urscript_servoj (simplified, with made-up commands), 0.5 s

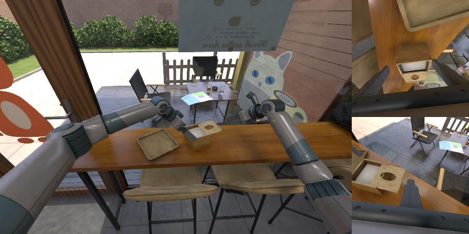R joints 42 37 -17 87 -123 73 -11, 802 -348 149, 64 35 -68, 46 -89 -4, 0. L joints 76 13 -81 73 83 -55 -12, 746 -111 115, 21 -57 -80, 93 36 -1, 128. Torso joints 888. Camera 146 -7 649, 81 -5 -58, -6 -100 0
right: servoj([0.7415, 0.6434, -0.3033, 1.5228, -2.1492, 1.2764, -0.1951])
right: rq_move(255)
left: servoj([1.3197, 0.2353, -1.4052, 1.2817, 1.4436, -0.9600, -0.2143])
left: rq_move(0)
set_torso([0.888])

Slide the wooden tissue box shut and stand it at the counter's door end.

right: servoj([0.7707, 0.5826, -0.3565, 1.4455, -2.3148, 1.2317, -0.0997])
left: servoj([1.3120, 0.2142, -1.3958, 1.2398, 1.4586, -0.9498, -0.2770])
